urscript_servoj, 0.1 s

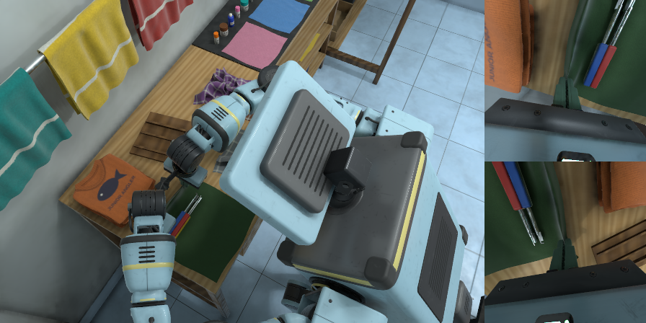R joints 138 5 -90 79 89 -91 -12, 573 30 847, 19 -2 -98, 98 -7 19, 2. L joints 135 39 -86 99 88 -90 -35, 587 181 847, 20 -3 -98, -98 9 -20, 2. Torso joints 234. Base. Camera 217 372 1811, 21 -43 -88, -91 -41 -2
servoj([2.4098, 0.0910, -1.5783, 1.3856, 1.5605, -1.5842, -0.2044]) # right
rq_move(250) # right
servoj([2.3501, 0.6774, -1.5027, 1.7243, 1.5297, -1.5775, -0.6165]) # left
rq_move(250) # left
set_torso([0.234])
set_base([0.000, 0.000, 0.0000])

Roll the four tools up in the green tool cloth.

servoj([2.4368, 0.1067, -1.5872, 1.4849, 1.5103, -1.5748, -0.1216]) # right
rq_move(254) # right
servoj([2.3639, 0.7243, -1.5003, 1.8277, 1.4804, -1.5445, -0.5594]) # left
rq_move(255) # left
set_base([0.000, 0.000, 0.0001])
